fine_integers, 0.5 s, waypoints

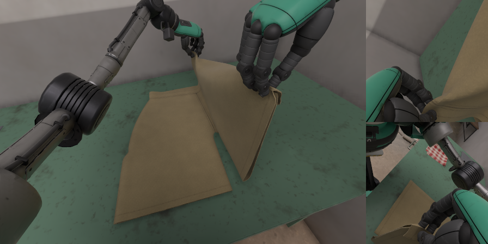R 422 -22 1065, 0 0 -100, -54 84 0, 0, tips 16 42 123, 22 57 125, 5 58 125, -13 52 122, -28 53 110. L 778 189 954, 35 2 -94, -53 83 -18, 0, tips 16 -41 123, 21 -57 125, 4 -56 126, -12 -51 122, -28 -53 109. Base. Head 18 32. Camera 188 28 1202, 66 26 -70, 30 -95 -7
42212,-2169,106469,8787,-30125,-19,15,1602,4219,12274,2202,5697,12548,463,5770,12550,-1292,5152,12165,-2759,5275,10955,77837,18896,95418,-8162,26743,-1198,47,1571,-4105,12265,2150,-5668,12489,396,-5636,12555,-1240,-5128,12182,-2752,-5300,10898,0,0,0,3129,5571

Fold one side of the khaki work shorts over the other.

43545,-4375,106482,8658,-30166,-21,0,1755,6123,11424,2024,4392,12017,429,5078,12193,-1282,5185,12141,-2745,5320,10956,79314,16574,95429,-8161,26716,-1194,0,1570,-4764,12011,2060,-5169,12294,409,-5293,12372,-1241,-5122,12183,-2739,-5437,10900,-1327,1949,38,3114,5595
